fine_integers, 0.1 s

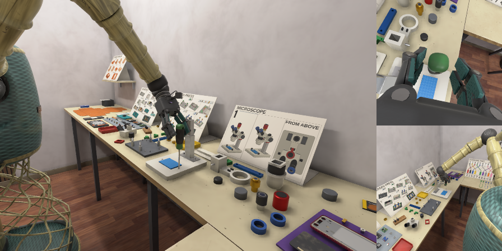R 729 -422 175, 18 -61 -78, -96 -30 2, 61. Base. Camera 461 -1110 393, 40 88 -25, 91 -41 2
72901,-42187,17480,21192,-15528,7406,6052,0,0,0

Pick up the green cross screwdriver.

73015,-42412,18037,23107,-17037,4291,6052,2,0,3
